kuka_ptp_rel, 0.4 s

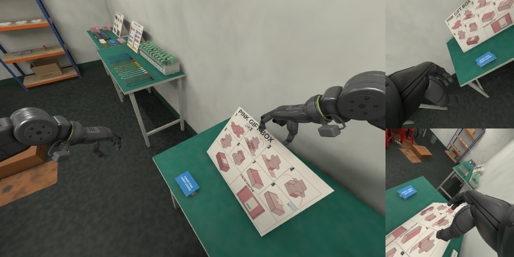R joints 110 79 -99 128 94 -60 9, 435 -237 353, 0 0 -100, 76 65 0, 60, tips 12 3 104, 20 75 105, 5 76 105, -8 34 55, -18 33 50. L joints 84 85 -88 125 91 -50 -6, 433 275 271, 0 0 -100, -71 70 0, 31, tips 13 -18 104, 17 -61 105, 3 -61 105, -10 -62 102, -23 -63 91. Torso joints 809. Base. Camera 136 1 681, 70 0 -71, 0 -100 0

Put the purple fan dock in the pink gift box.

R: PTP_REL {A1 0.06, A2 0.27, A3 0.05, A4 0.21, A5 0.04, A6 -0.05, A7 -0.06}
R: GRIP(60.4)
L: PTP_REL {A1 0.05, A2 0.14, A3 0.04, A4 0.30, A5 -0.14, A6 -0.04, A7 0.21}
L: GRIP(30.7)
SET_base({forward 55.1, left 17.6, turn_left 3.24})
